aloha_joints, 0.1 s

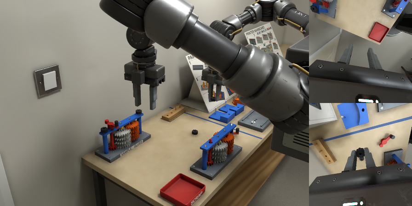R joints 107 29 -119 106 -67 9 76, 515 -227 942, 1 0 -100, -100 2 -1, 22. L joints 130 32 -119 112 -72 28 86, 486 252 1099, 0 0 -100, -98 -18 0, 41. Torso joints 738. Base. Camera -69 867 1487, 58 -69 -42, -77 -64 -2
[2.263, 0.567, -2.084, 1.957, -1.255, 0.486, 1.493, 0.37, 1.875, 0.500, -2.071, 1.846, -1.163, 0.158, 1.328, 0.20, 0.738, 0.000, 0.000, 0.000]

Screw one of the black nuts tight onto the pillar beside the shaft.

[2.262, 0.567, -2.085, 1.955, -1.255, 0.486, 1.491, 0.38, 1.923, 0.476, -2.052, 1.876, -1.180, 0.204, 1.179, 0.00, 0.738, 0.000, 0.000, 0.000]
